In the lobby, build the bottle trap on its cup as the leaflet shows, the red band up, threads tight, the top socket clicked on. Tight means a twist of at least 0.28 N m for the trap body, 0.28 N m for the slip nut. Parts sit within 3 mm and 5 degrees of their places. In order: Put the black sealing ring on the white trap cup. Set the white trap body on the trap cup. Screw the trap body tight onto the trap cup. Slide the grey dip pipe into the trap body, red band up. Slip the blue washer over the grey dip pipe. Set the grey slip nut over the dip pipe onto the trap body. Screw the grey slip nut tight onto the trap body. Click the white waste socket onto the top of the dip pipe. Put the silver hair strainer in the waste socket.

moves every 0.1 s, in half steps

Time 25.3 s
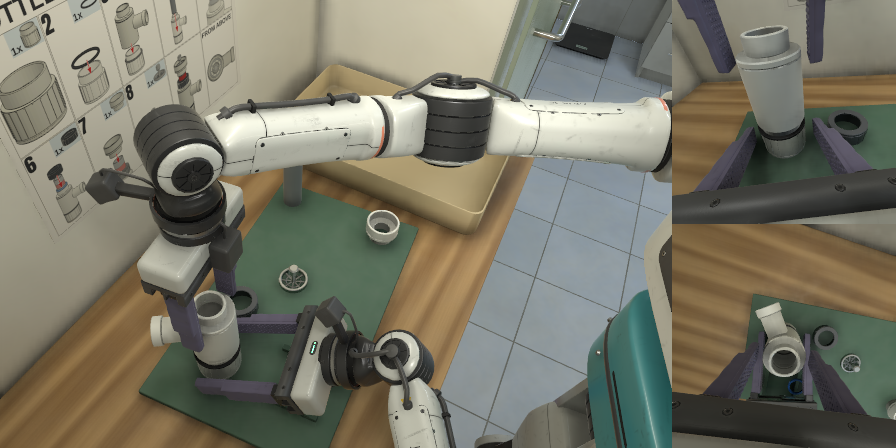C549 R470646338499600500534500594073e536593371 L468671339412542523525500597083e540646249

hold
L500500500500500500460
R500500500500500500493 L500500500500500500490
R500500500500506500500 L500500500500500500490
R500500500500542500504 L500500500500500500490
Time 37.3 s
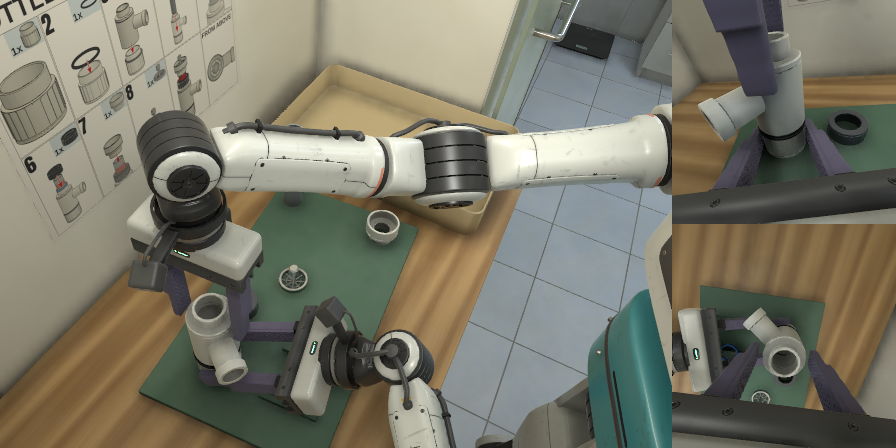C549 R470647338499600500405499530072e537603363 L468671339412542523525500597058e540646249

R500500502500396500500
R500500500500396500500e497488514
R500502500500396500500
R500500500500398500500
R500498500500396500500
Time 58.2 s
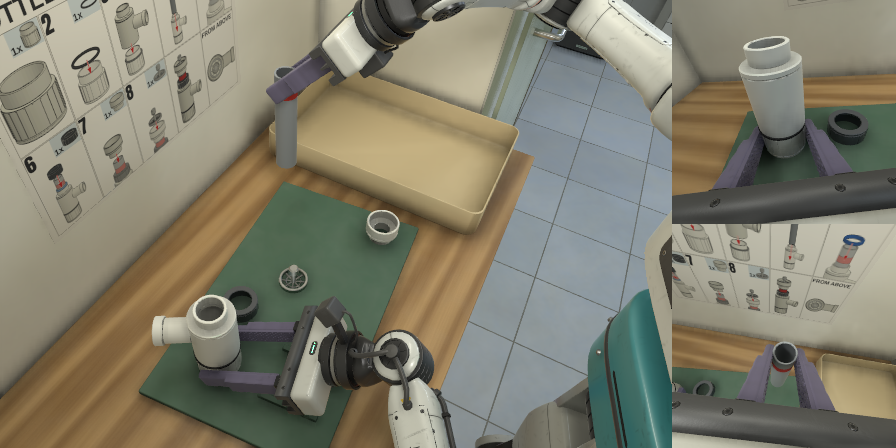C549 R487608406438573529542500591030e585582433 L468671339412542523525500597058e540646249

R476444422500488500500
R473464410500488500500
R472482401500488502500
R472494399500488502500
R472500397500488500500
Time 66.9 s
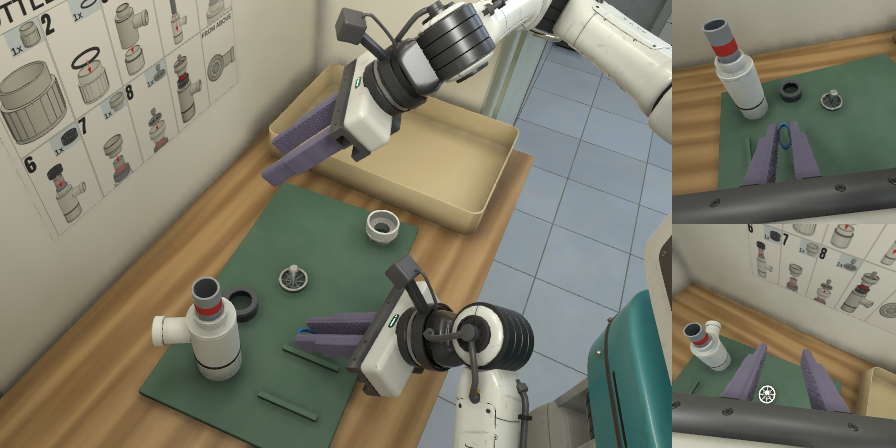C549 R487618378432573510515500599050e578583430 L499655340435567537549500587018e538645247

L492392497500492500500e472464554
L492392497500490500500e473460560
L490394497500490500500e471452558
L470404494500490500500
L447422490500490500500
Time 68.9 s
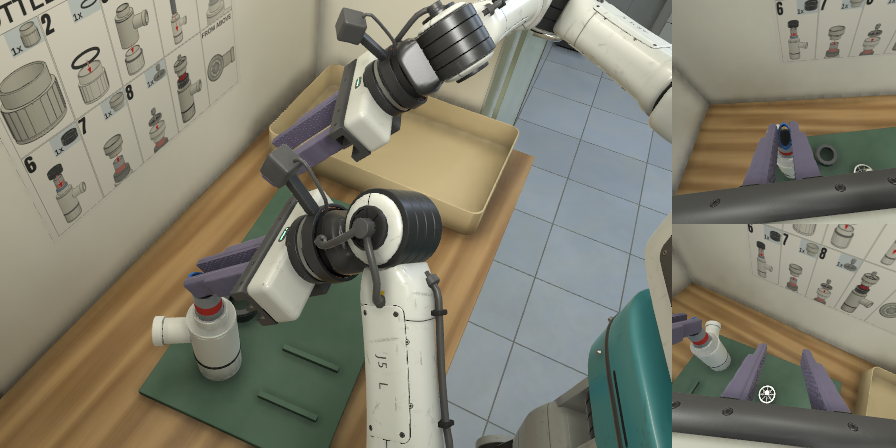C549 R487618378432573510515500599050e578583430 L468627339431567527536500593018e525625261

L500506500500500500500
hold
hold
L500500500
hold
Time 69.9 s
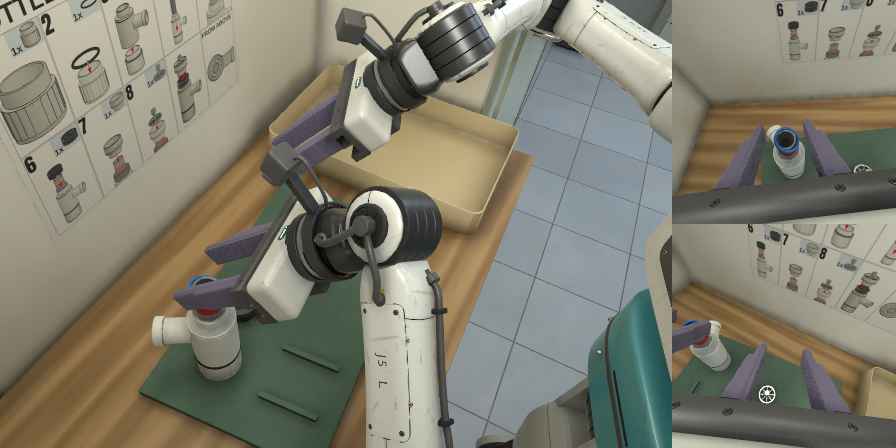C549 R487618378432573510515500599050e578583430 L468626339431567527536500593056e525624261

hold
hold
hold
L498500500500500500470
L498500502
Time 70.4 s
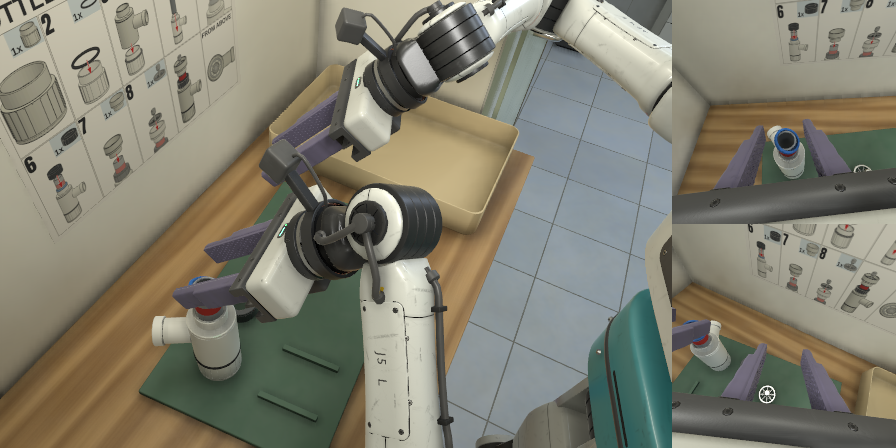C549 R487618378432573510515500599050e578583430 L468625339431567526536500593056e525624261

hold
L500500500
L500504500
L500508500
L500510500
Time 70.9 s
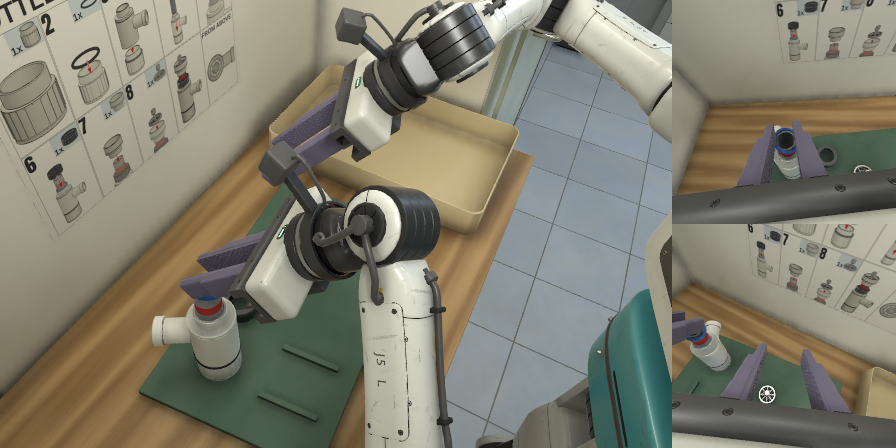C549 R487618378432573510515500599050e578583430 L468626339431567527536500593026e525624261

L500510500500500500509
hold
L500502498
hold
L500502500
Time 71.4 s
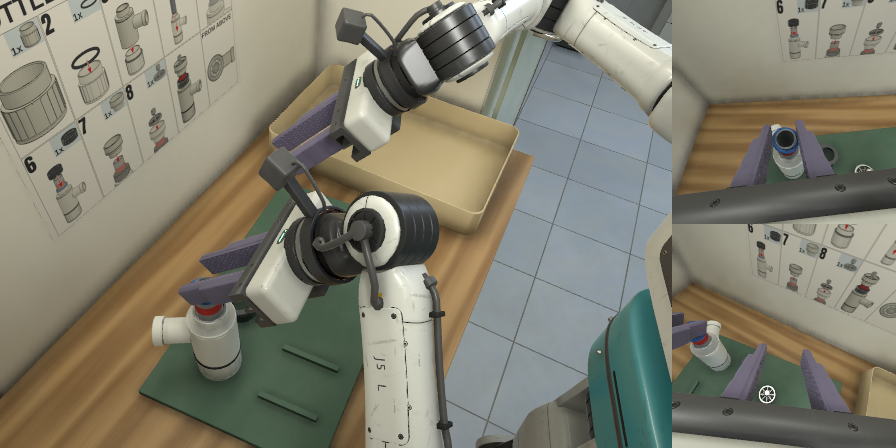C549 R487618378432573510515500599050e578583430 L468627339431567527536500593035e525625260

hold
L500502500
L500510500
L500520500
L500528500
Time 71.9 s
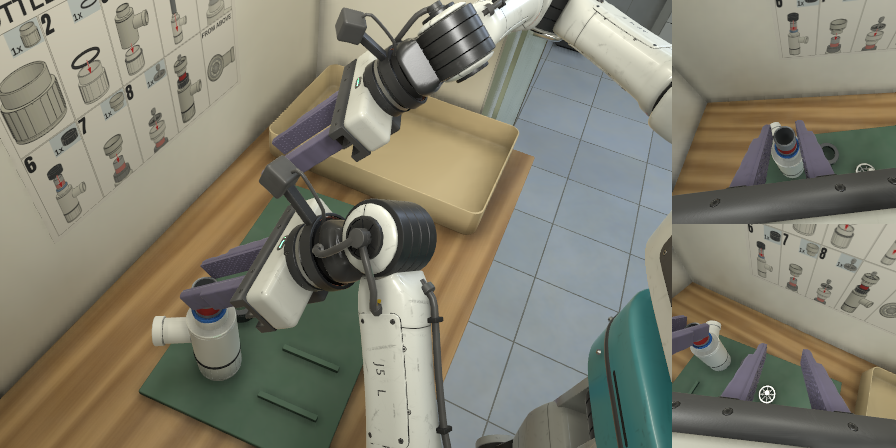C549 R487618378432573510515500599050e578583430 L468631339431567527536500593035e526626260

L502532500
L502532498
L502524500500500500521
L502514500
hold
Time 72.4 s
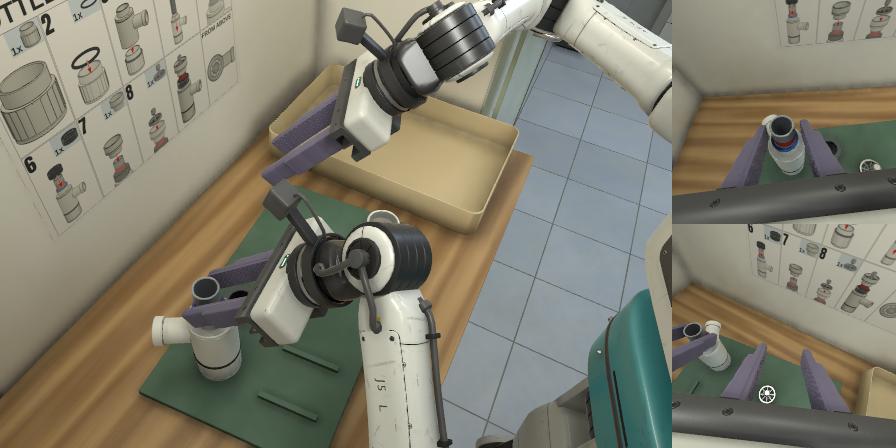C549 R487618378432573510515500599050e578583430 L468637339431567526536500593055e527630258

hold
hold
hold
L508488497e504506502
L525478492500500500514
L549472486500502500500
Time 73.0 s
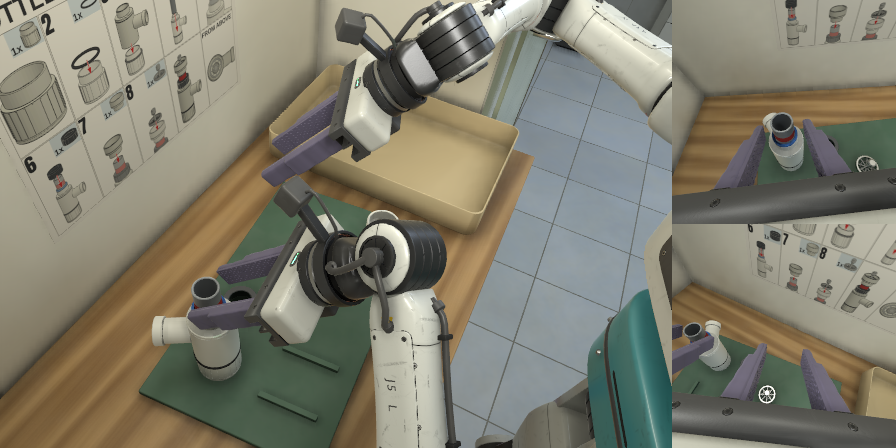C549 R487618378432573510515500599050e578583430 L471634338431567527536500593056e528630258

R500502498500500500518 L570474484
R498512494500498500500 L579510490502506500500
R495528490 L580548500502510502500
R492550479500496498500 L578568504500512502500
R488568469500492498500 L578570508500514500500e538548473
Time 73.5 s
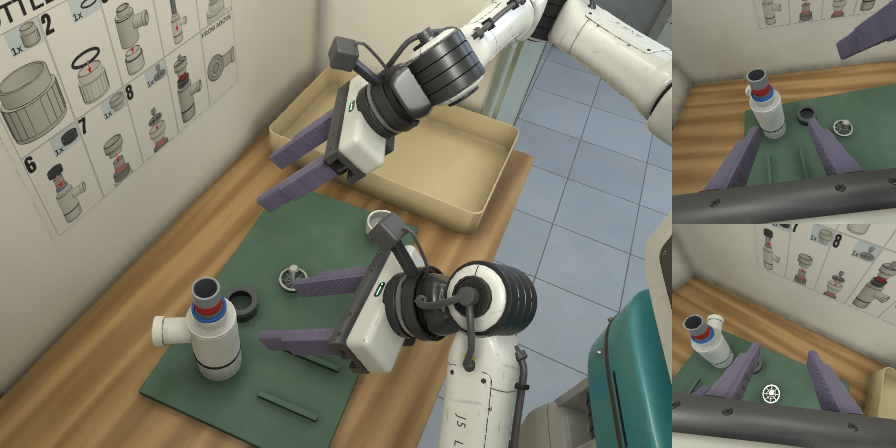C549 R485626375432573508512500599068e577585429 L494642337432565533544500590070e533638253

R485580465500492498500 L576572508500514500500e542546471
R485586463498492498500 L576570508500512502500
R485588463498490496500 L576568506502512502500
R485586463500490498500 L572562506502512500500
R487582463500490498500 L552546504500510500500
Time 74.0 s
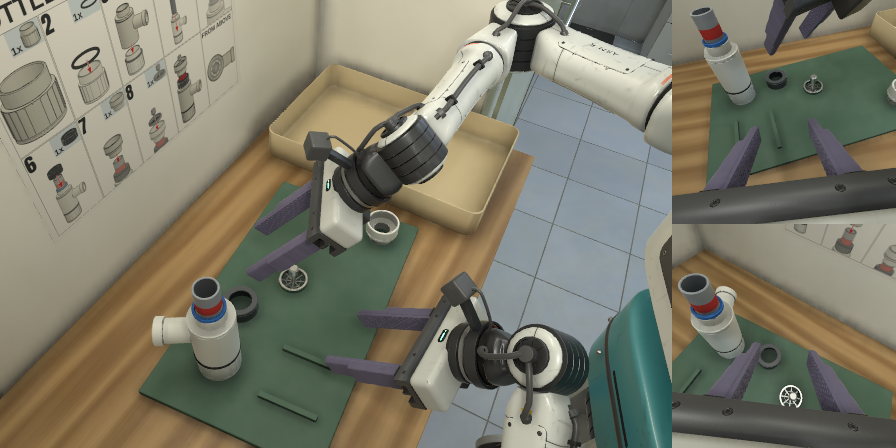C549 R481650364434575502503500600068e570595425 L514660339436564542554500584070e544649244

R489576467500492498500e480530480 L532530503500506500500
R490556477500494498500e483518485 L516516501
R495534486
R499514492
R500504498 L500500502
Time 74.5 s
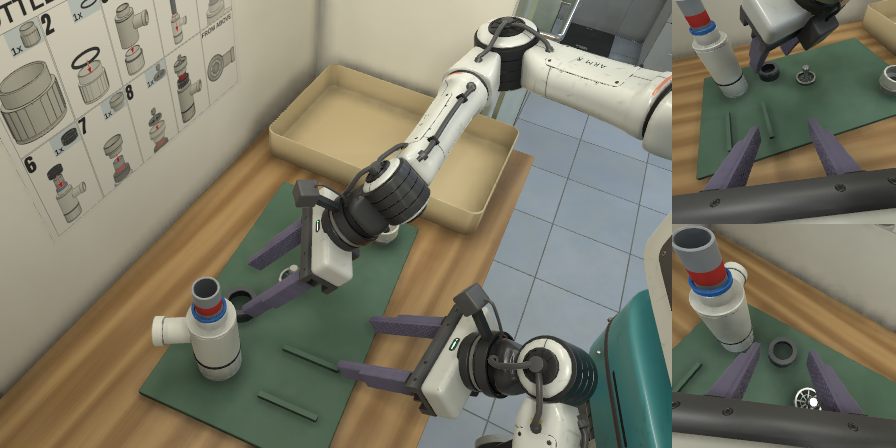C549 R479661359435576500500500600068e566601421 L517663339436564543556500583070e546651243

hold
hold
R494510500
R486522499
R480534498
R478542498
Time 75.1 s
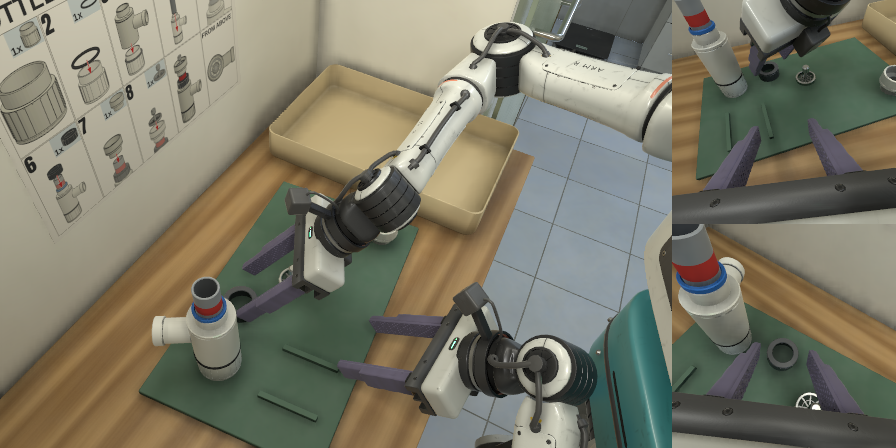C549 R477666359435576500500500600068e565603419 L517663339436564543556500583070e546651243

R480536498
R486526501
R492514499
R498504500
R500500500
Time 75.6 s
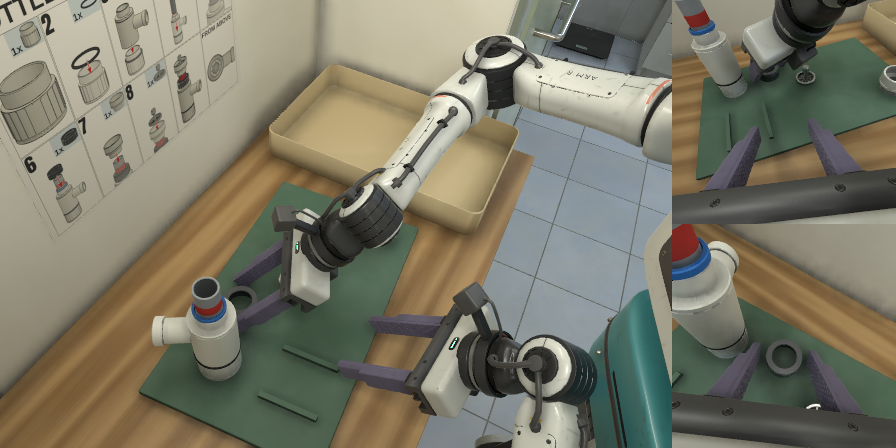C549 R473672359435576500500500600068e563606417 L517663339436564543556500583070e546651243

R500500500500498500460
R500500500500498500460
R500500502500500500460
hold
R500500500500500500460
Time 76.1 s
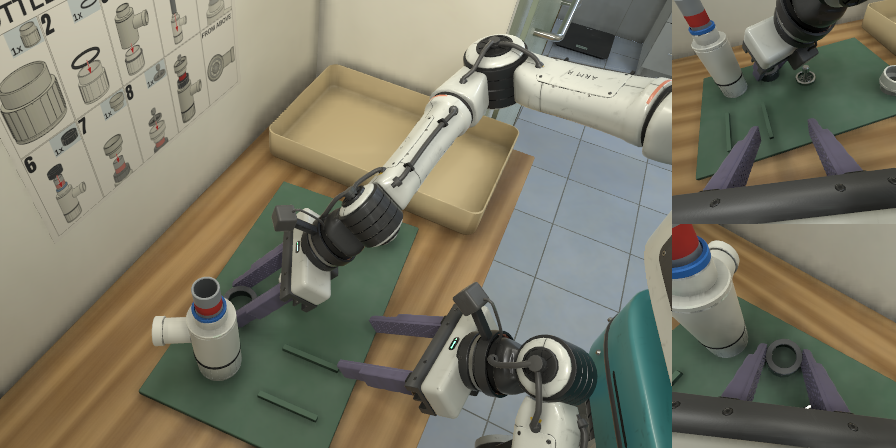C549 R473672359435576499499500600050e563606417 L517663339436564543556500583070e546651243

R500500500500500500490
R500498500500500500490
R500486500500500500490
R500468500
R500444498
R500424496
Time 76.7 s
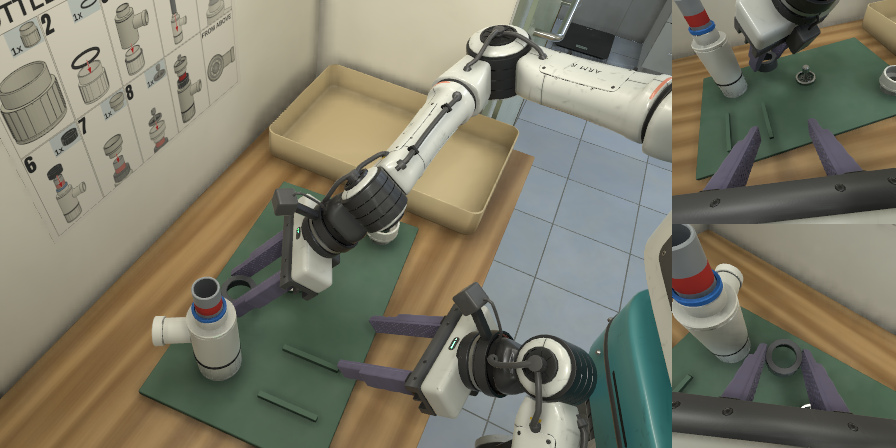C549 R473663359435576499499500600050e563602418 L517663339436564543556500583070e546651243

R502410496
R502404496
R500404494
R500404494
R502404494
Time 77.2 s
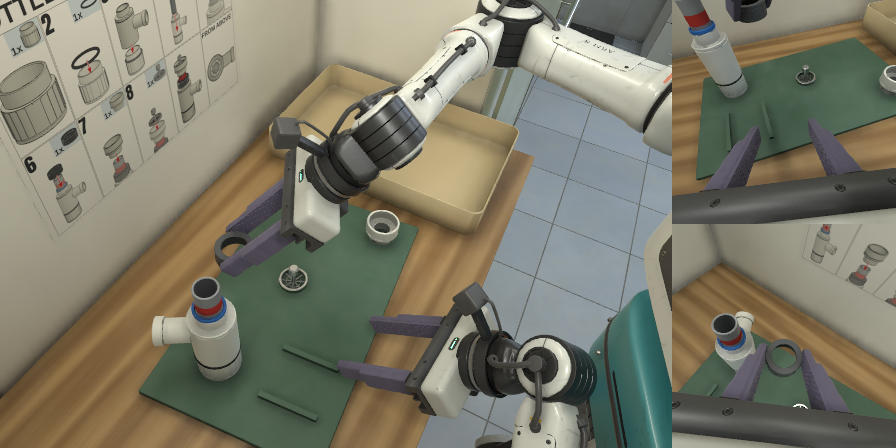C549 R474636358435576499499500600050e562591419 L517663339436564543556500583070e546651243

R503408488
R511424465
R519444441e470462470
R526472426
R526496424
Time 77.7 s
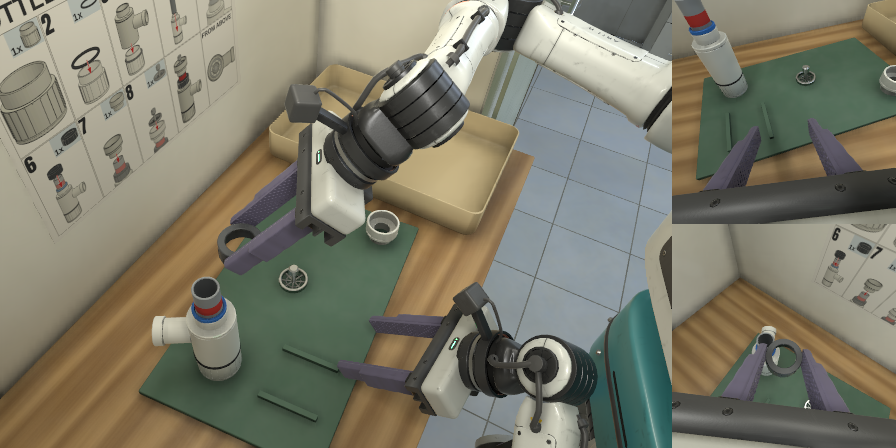C549 R478621346435576499499500600050e556581413 L517663339436564543556500583070e546651243

R518512445 L500500500
R510518471498500500500
R505514488
hold
hold
hold
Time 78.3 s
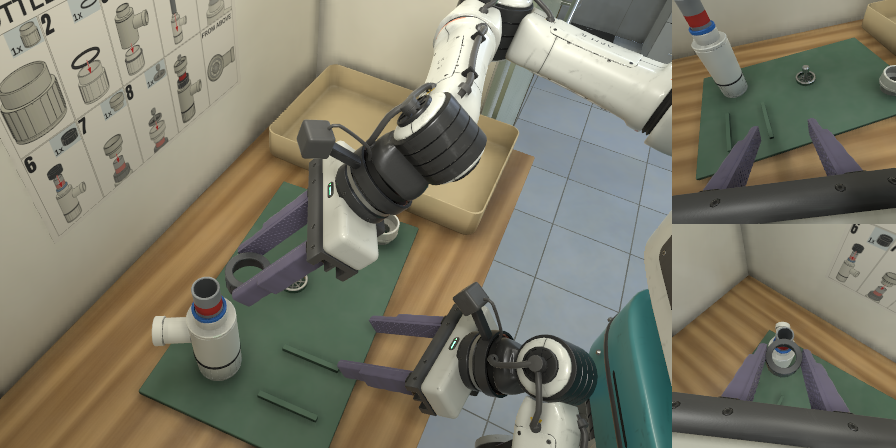C549 R481624338435576499499500600050e552581408 L517663339436564543556500583070e546651243

R482502501
R464504499
R454506498
R452504500
R462502499
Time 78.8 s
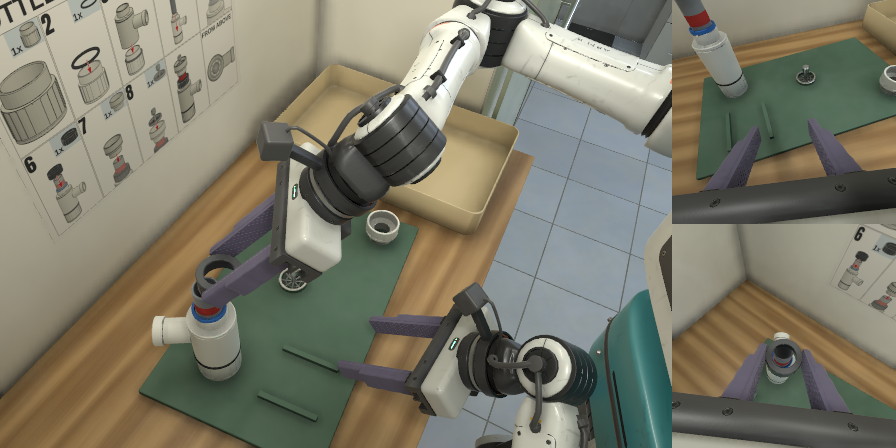C549 R472625338435576499499500600050e549582405 L517663339436564543556500583070e546651243

R476502500
R488504499
R498508500
R500514500
R500516502
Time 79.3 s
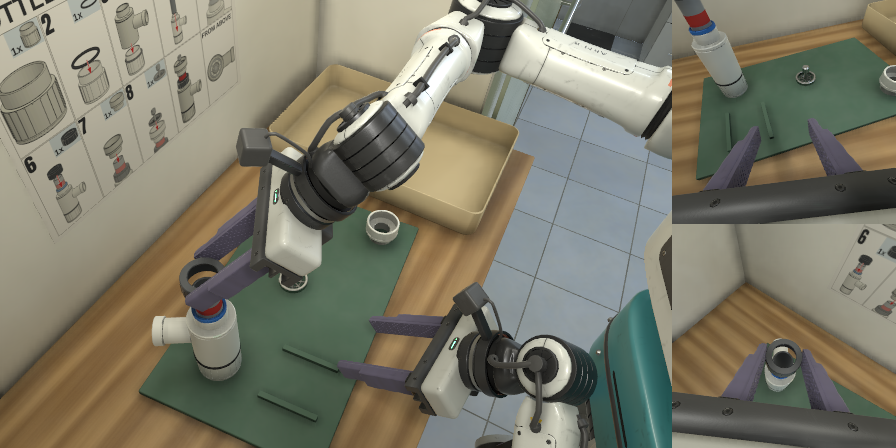C549 R468627338435576499499501600050e549584404 L517663339436564543556500583070e546651243

R500520502
R500524500
R500530500
R500536500
R502532500
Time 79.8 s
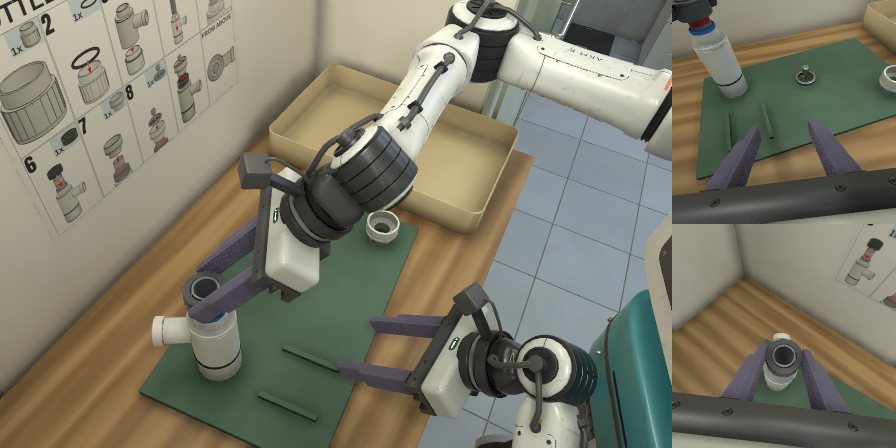C549 R468635338435576499499500600050e549588404 L517663339436564543556500583070e546651243

R500522498
hold
R500504500
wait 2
R500498500500500500513
hold
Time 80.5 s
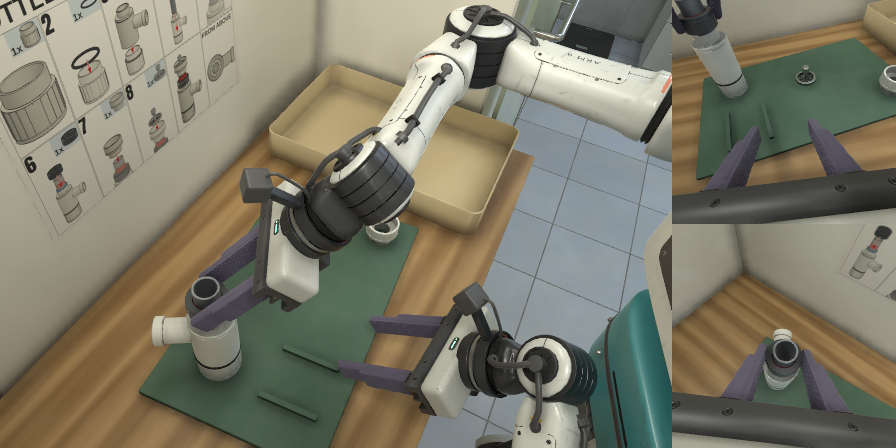C549 R468638338435576499499501600050e549589404 L517663339436564543556500583070e546651243

hold
hold
hold
hold
R500502500500500498500 L498500500500500500512
R502504500501500484500 L490500499500496502500
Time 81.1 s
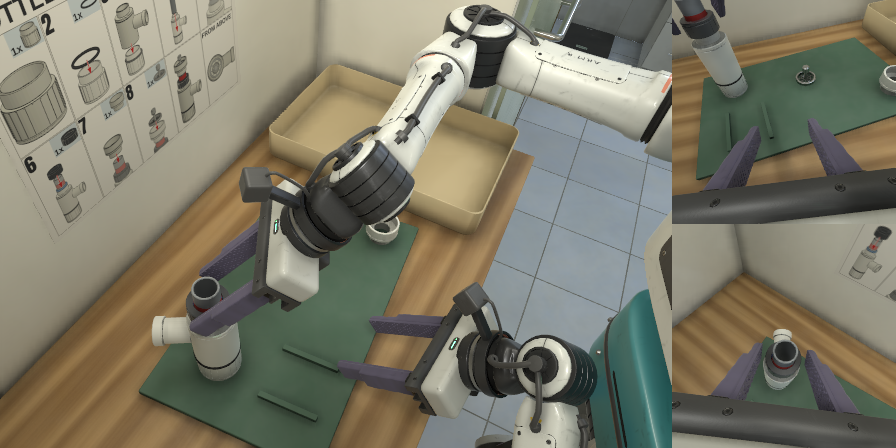C549 R468638338435576499499501600063e549589404 L517663339436564543556500583070e546651243

R504506500500500470500 L476500498502490504500
R504508500501500464500 L458502499503482508500
R502506500501500464500 L442504499503474512500
R502506500501500464500 L434504499505470514500
R502506500501500464500 L432502497505470514500
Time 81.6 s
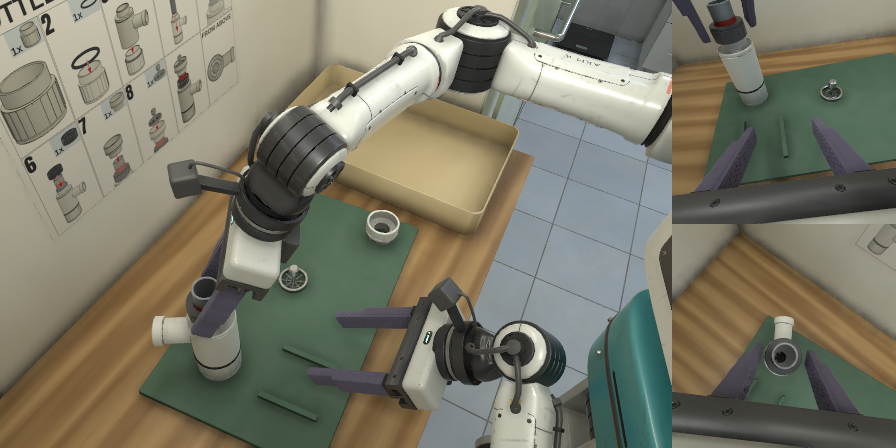C549 R469639338460592500499500600063e543585395 L506664339426558533541501591082e546650248

R500504498501502464500 L430502496505470514500
R500504500501502464500 L432502497505470514500
R504504500501500464500 L436502495505470514500
R506502500501500468500 L440502495505472514500
R504502500500502480500 L454502496503480510500
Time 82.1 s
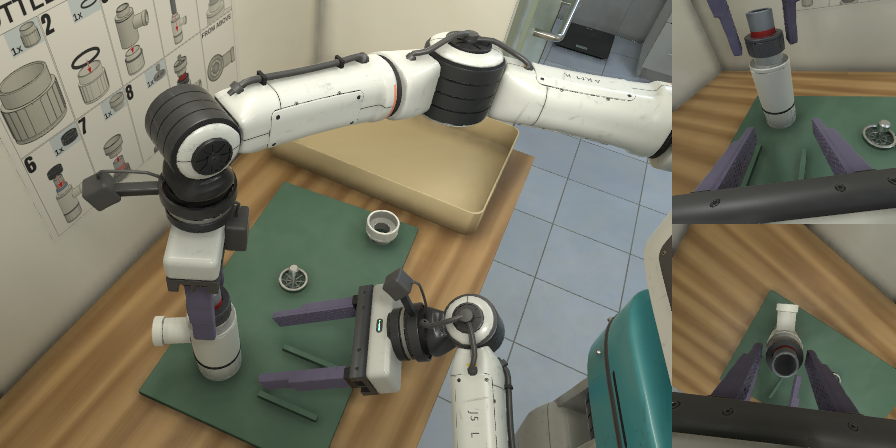C549 R470640338497600500499500600063e537583375 L486664338411545509510501599082e546649258

R500500502 L472500498502488506500
L488500499
L498500500
L500500500500500500500
hold
L500502500
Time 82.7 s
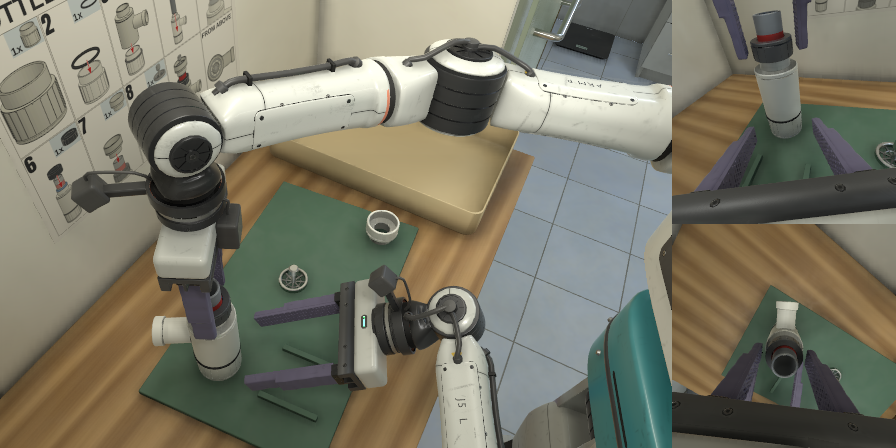C549 R470640338500600500500500600063e536582372 L482664337409542504505500600082e546648260

R498502500 L488508501
L472514502
R498502500 L454520504
R498500502 L448524504
L454522502
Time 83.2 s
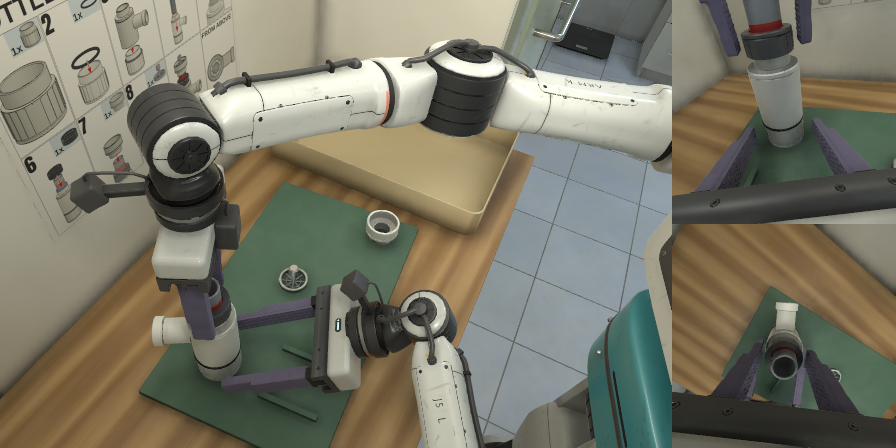C549 R470641338500600500500500600063e536582372 L473669338409542504504500600082e544646261

L466518503
L482508503
hold
L500500500
R500500500500500500483 L500500500500500500460
L500500500500500500460
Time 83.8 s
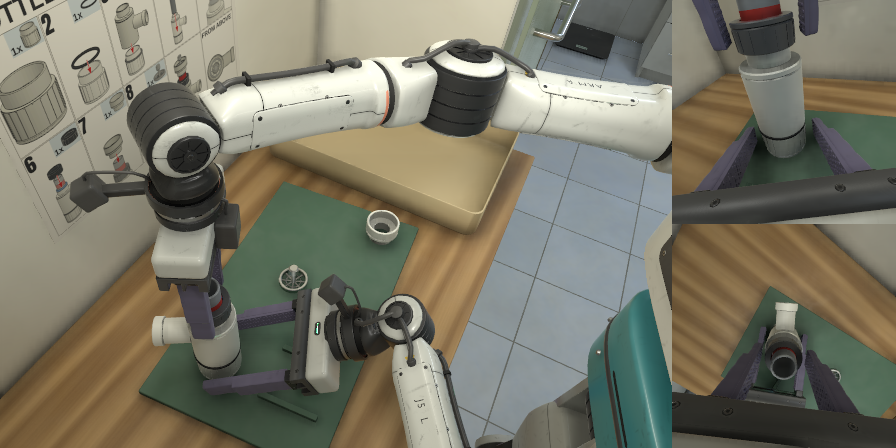C549 R470641338500600500500500600063e536582372 L468671338409542504505500600082e543645262

L500500500500500500460
L500500500500500500460
L500500500500500500460
R500500500500500500492 L500500500500498500490
R500500500500506500500 L500500500500500500490
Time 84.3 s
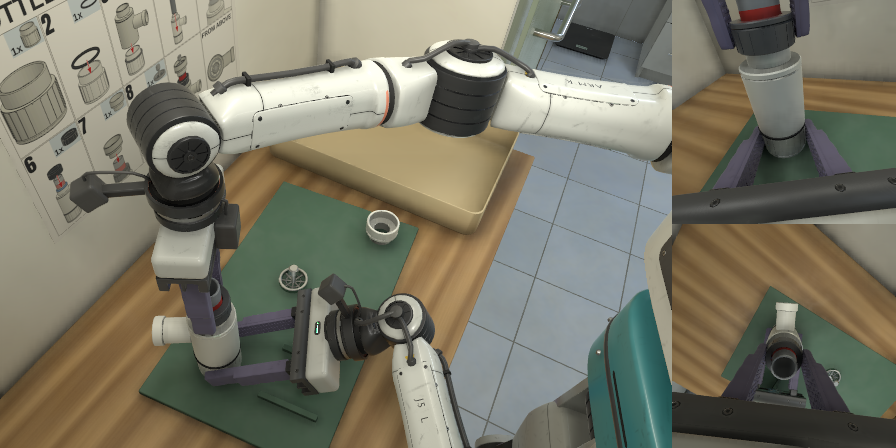C549 R470641338500600500500500600050e536582372 L468671338409542504505500600057e543645262

R500500500500542500500 L500500500500500500490
R500500500500580500504
R500500500500598500500e498496498
R500500500500600500500
R500500500500600500500
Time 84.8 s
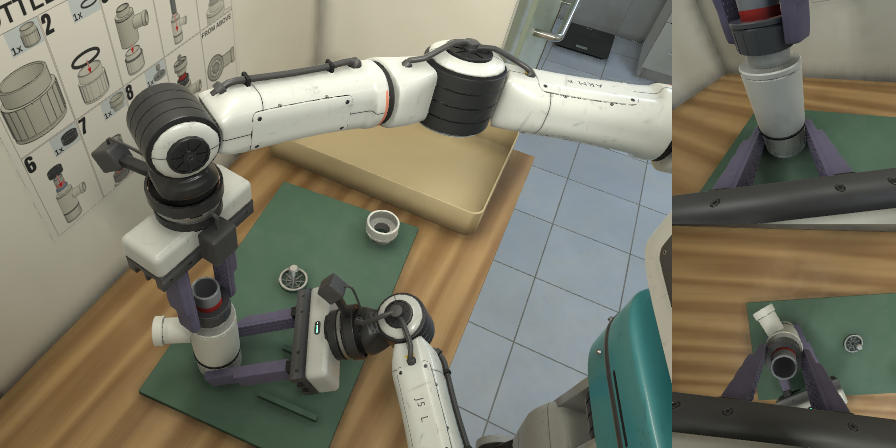C549 R470641338500600500564500577050e536582372 L468671338409542504504500600057e543645262

R500500500500600500500
R500500500500600500500e498498498
R500500500500602500500 Le504506500
R500500500500602502500
R500500500500600500500e502496502
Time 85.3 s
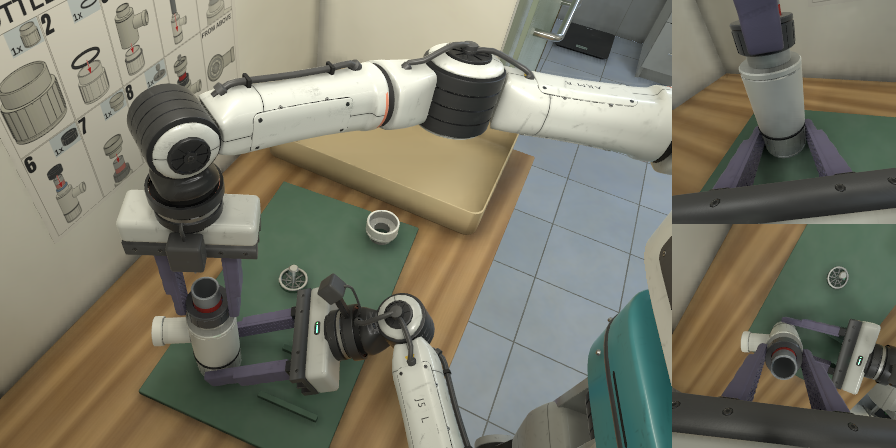C549 R470641338500600500600500500050e536583372 L468671338409542504504500600057e543646262

R500500500500600500500
R500502498500600500500
R500502500500600502500
R500502500500600502500
R498502500500602500500
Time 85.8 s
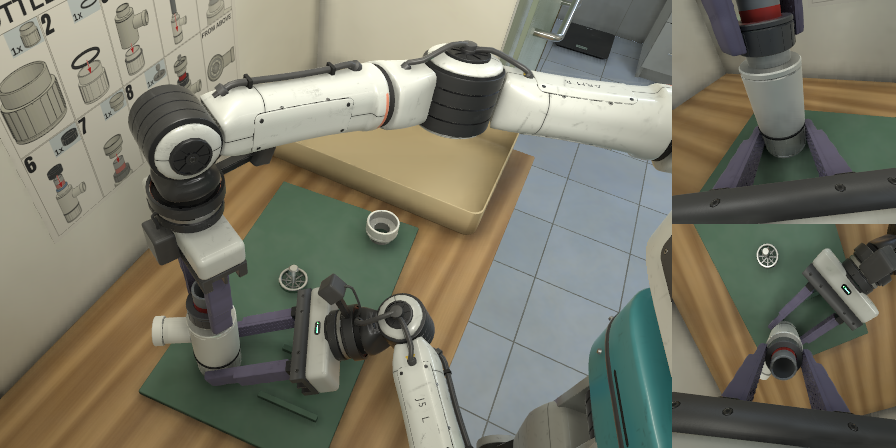C549 R470641338500600500558500418050e536583372 L468671338409542504504500600057e543645262

R498502500500602500500e502498498
R500502500500600502500
R500502500500600502500 L500500500500500500500
R498502500500600500500
R498502500500600500500
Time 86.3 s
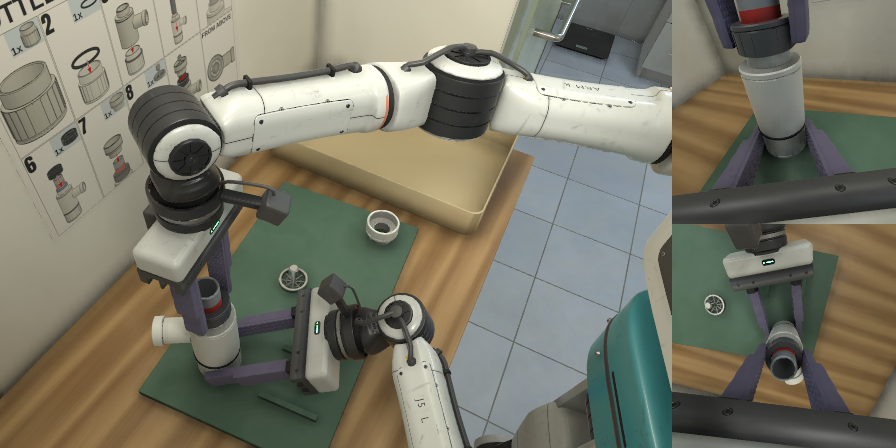C549 R470641338500600500457500410050e536584371 L468671338409542504504500600057e543646262

R500502500500600500500e502498502
R500502502500602502500
R500502502500602502500
R500502500500600500500
R500502500500600500500
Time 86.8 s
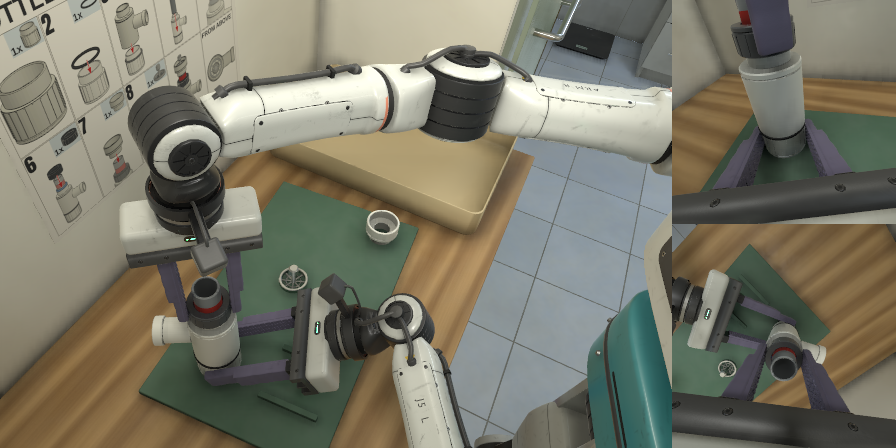C549 R470641338500600500401500484050e536584371 L468671338409542504504500600057e543646262

R500502500500600500500e502496502
R500502502500600502500
R500502502500594502500
R500502500500558500500
R500502500500520500500
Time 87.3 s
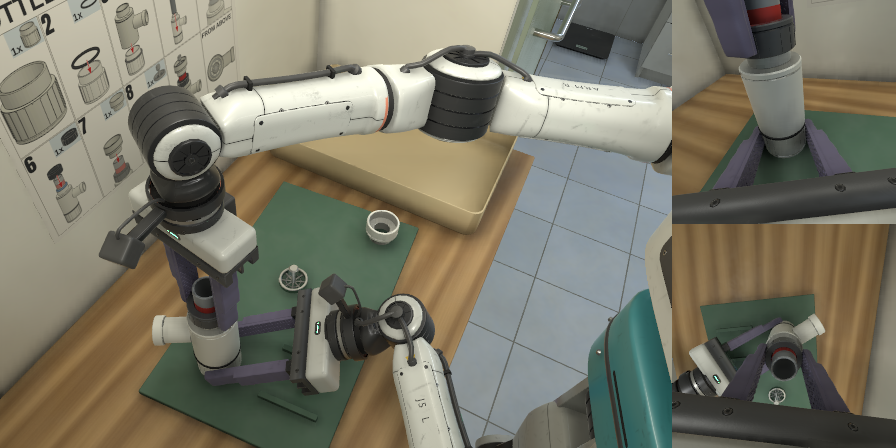C549 R470641338500600500421500562050e536584372 L468671338409542504505500600057e543645262

hold
hold
R500502500500500500513
hold
hold
hold
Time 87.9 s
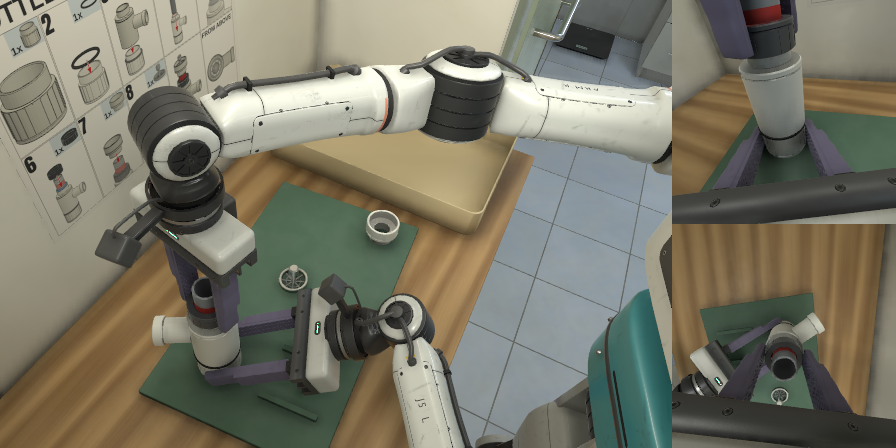C549 R470641338500600500422500563054e536585372 L468671338409542504505500600057e543645262

hold
hold
R498498500500492500500
R500498500500454500500
R500500500500416500500
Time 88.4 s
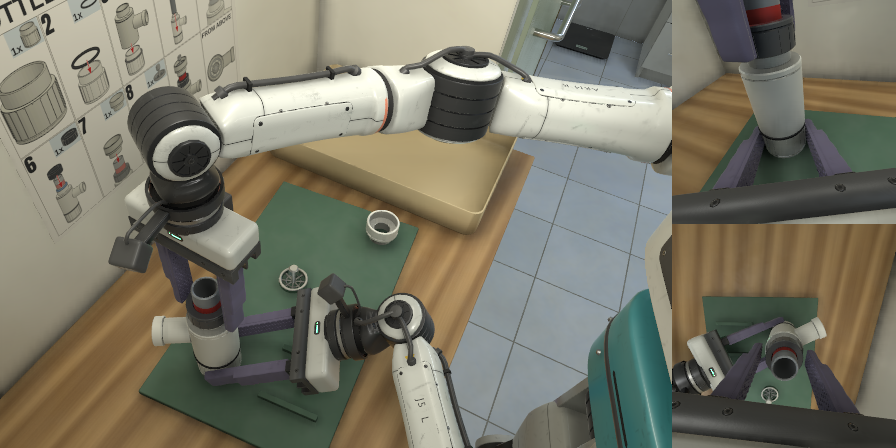C549 R470641338500600500410500543063e536585372 L468671338409542504504500600057e543645262

R500500500500400500500
R500500500500396500500e500492502
R500500500500396500500
R500500500500396500500
R500500500500396500500
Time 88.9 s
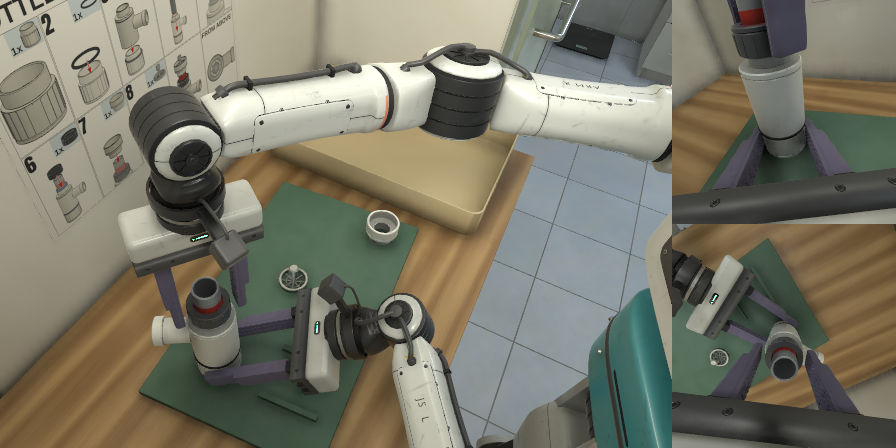C549 R470641338500600500415500447063e536584372 L468671338409542504504500600057e543645262

R500500500502396500500
R500500500502396500500
R500500498500396498500e502494496
R500500500500396498500
R498498500500396500500
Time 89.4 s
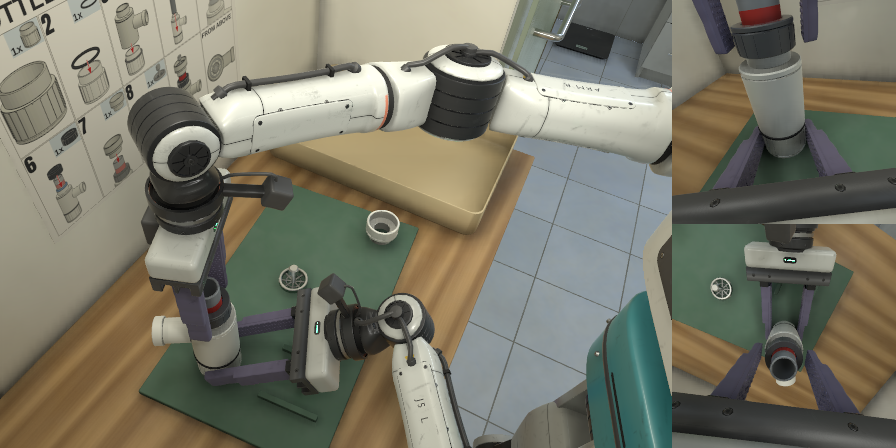C549 R470641338500600500488500401063e536584372 L468671338409542504504500600057e543646262

R500500500500396500500
R502502500500396500500
R500500500500396500500e500492502
R500500500502396500500
R500500500502396500500
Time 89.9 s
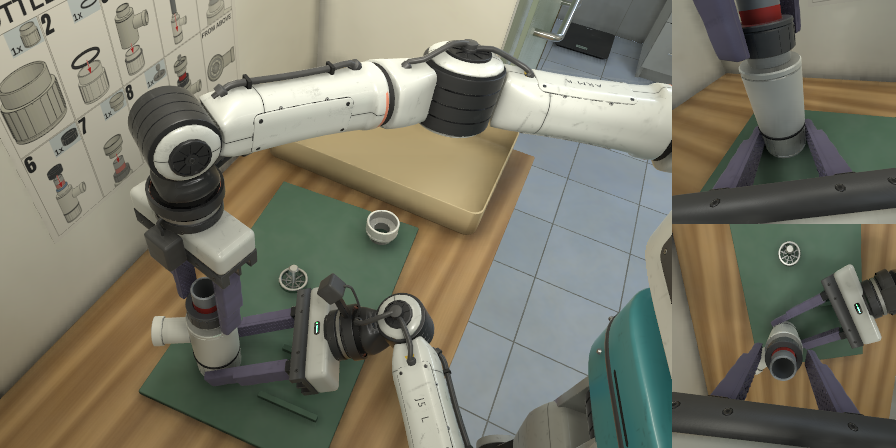C549 R470641338500600500577500436063e536583372 L468671338409542504504500600057e543645262

R500502500500396500500
R498500500500396500500
R500500500500396500500
R500500500500396500500e498492500
R500500502500398500500
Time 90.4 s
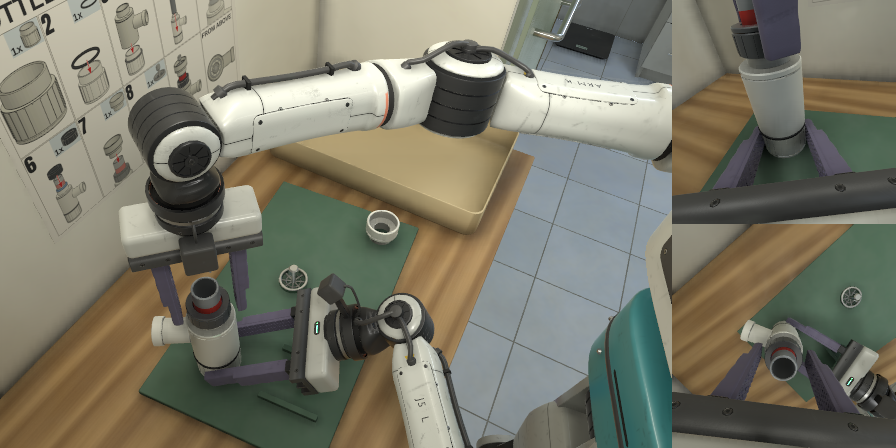C549 R470641338500600500592500540063e536583372 L468671338409542504504500600057e543645262

R500498500500398500500
R500500500500396500500
R500500500500396500500
R500500500502396500500
R500500500502396500500
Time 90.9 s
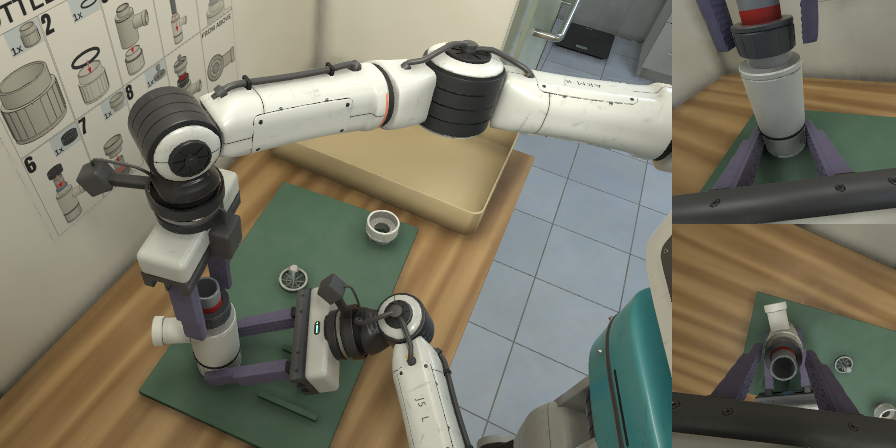C549 R470641338500600500526500596063e536583372 L468671338409542504504500600057e543645262

R500500498500402500500e500494500
R500500500500440500500
R500498502500480500500
hold
R500500500500502500483
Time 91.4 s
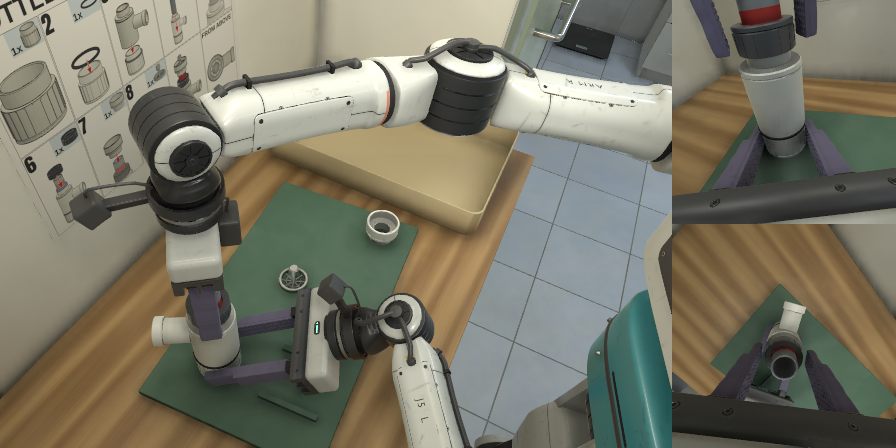C549 R470641338500600500480499598063e536582372 L468671338409542504504500600057e543646262

hold
R500502500500500500500
R500500500
hold
hold
R500500500500508500494
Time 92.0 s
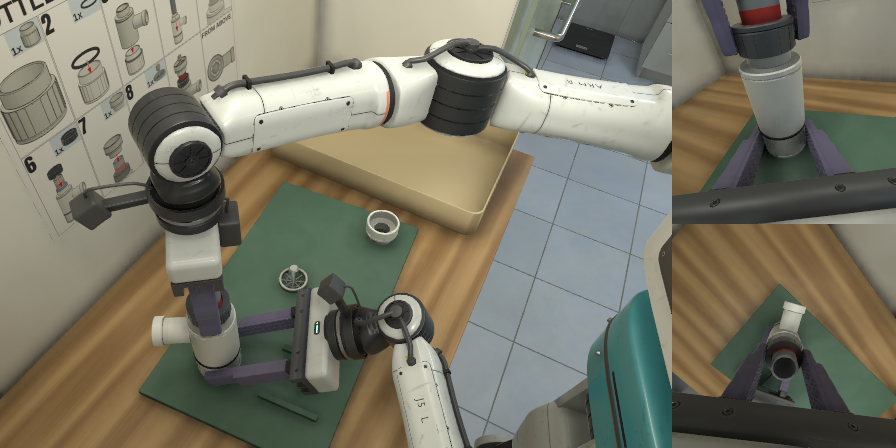C549 R470641338500600500480499598050e536582372 L468671338409542504504500600057e543646262

R500500500500544500500
R500500500500584500500
R500500500500600500500
R500500500500604500500e502498500
R500500500500604502500
